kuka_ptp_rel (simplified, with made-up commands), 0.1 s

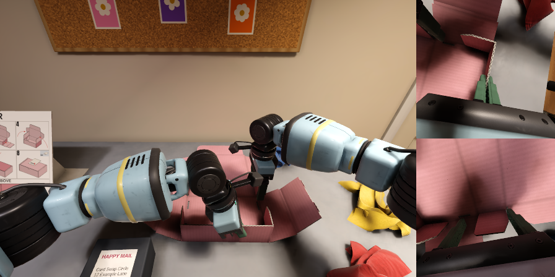R joints 120 18 -98 57 94 -83 -51, 654 -160 39, 0 -1 -100, 100 0 0, 91. L joints 107 13 -82 93 83 -71 -13, 487 -80 53, 0 -42 -91, -100 1 0, 3. Torso joints 359. Base. Head 0 32. Camera 220 0 483, 85 0 -52, 0 -100 0

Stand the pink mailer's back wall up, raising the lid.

R: PTP_REL {A1 0.35, A2 0.39, A3 0.15, A4 0.92, A5 0.05, A6 -0.33, A7 0.52}
R: GRIP(89.5)
L: GRIP(0.3)
